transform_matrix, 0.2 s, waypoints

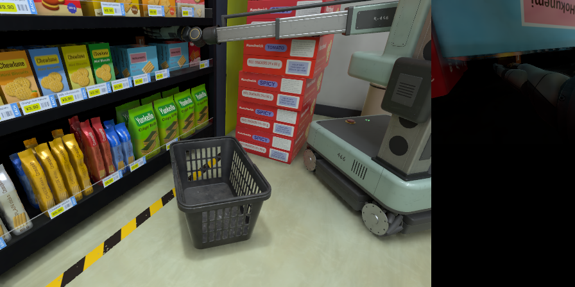R 647 899 703, 75 26 60, 3 90 -43, 40, tips 68 88 87, 34 138 102, 6 148 107, -22 140 103. Camera -718 933 707, 87 -19 -46, -22 -98 0
matrix: 0.657 0.032 0.753 0.647 -0.344 0.902 0.261 0.899 -0.671 -0.431 0.603 0.703; gripper: 0.040; thumb: 0.068 0.088 0.087; index: 0.034 0.138 0.102; middle: 0.006 0.148 0.107; ring: -0.022 0.140 0.103

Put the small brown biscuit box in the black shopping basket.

matrix: 0.652 0.024 0.758 0.649 -0.337 0.905 0.261 0.899 -0.680 -0.425 0.598 0.702; gripper: 0.045; thumb: 0.069 0.088 0.087; index: 0.034 0.144 0.095; middle: 0.006 0.155 0.100; ring: -0.023 0.146 0.096
